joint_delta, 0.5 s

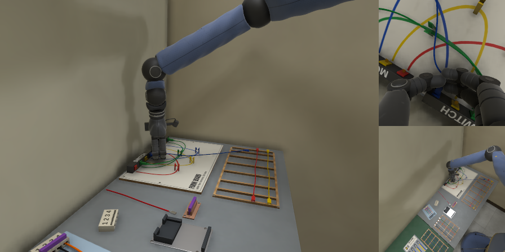R joints 82 57 -115 75 -62 -6 4, 748 -676 25, -2 -17 -99, -26 95 -16, 0, tips 0 -4 159, 15 8 160, -15 13 161. Torso joints 863. Base. Camera 538 329 446, 8 -96 -27, -99 -10 4

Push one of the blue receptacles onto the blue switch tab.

R500496501493499504500500t500503498i500496498m500492497 B500500500
